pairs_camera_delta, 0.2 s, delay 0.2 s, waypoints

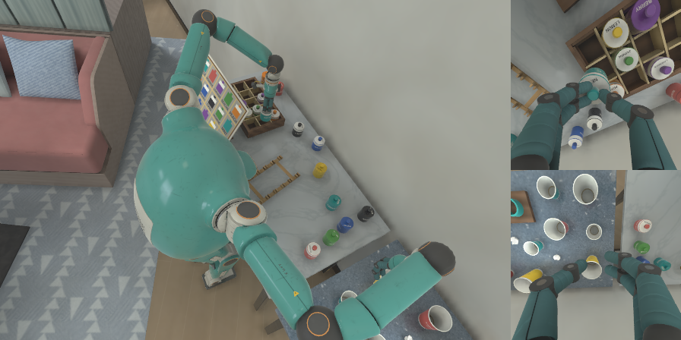R 370 316 860, -10 52 85, -47 -78 42, 25, tips 0 -21 145, 12 20 147, -12 20 147. L 55 -293 1392, -9 53 84, 11 -84 53, 8, tips 0 12 145, 12 -13 147, -12 -13 146. Base. Camera 1970, 9 -52 -85

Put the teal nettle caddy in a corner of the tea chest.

R: position x=+0 y=-1 z=+0 rotation rx=+0.2 ry=+0.8 rz=-0.4 grip=+1 thumb thumb_x=+0 thumb_y=-1 thumb_z=-1 index index_x=+0 index_y=+0 index_z=+0 middle middle_x=+0 middle_y=+0 middle_z=+0 | L: position x=-29 y=-100 z=+47 rotation rx=+0.5 ry=-0.3 rz=+0.0 grip=-8 thumb thumb_x=+0 thumb_y=-10 thumb_z=-4 index index_x=+0 index_y=+9 index_z=-3 middle middle_x=+0 middle_y=+8 middle_z=-3 | base forward=-1 left=+0 turn_left=+0.0
